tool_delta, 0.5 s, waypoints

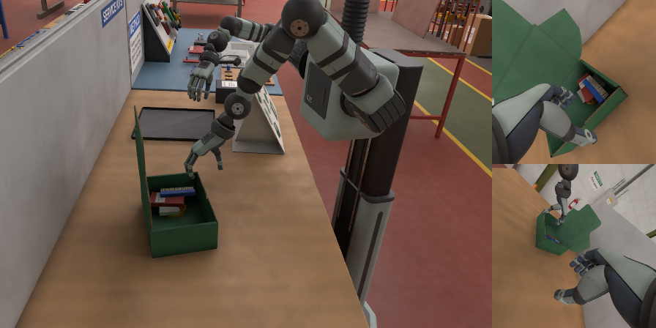R -111 523 1349, -9 98 -20, -37 -22 -90, 48, tips 13 9 105, 18 70 106, 3 70 105, -10 70 102. L -70 606 1026, 11 99 3, 95 -11 30, 69, tips 12 1 105, 18 -80 105, 3 -80 106, -10 -80 102. Base. Camera 747, 3 49 87, 100 -7 0

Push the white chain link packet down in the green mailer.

R500500500500500500501t500500500i500500500r500499500 L492443509508500502512t501506500i500494500m500495500r500493500 B500500500
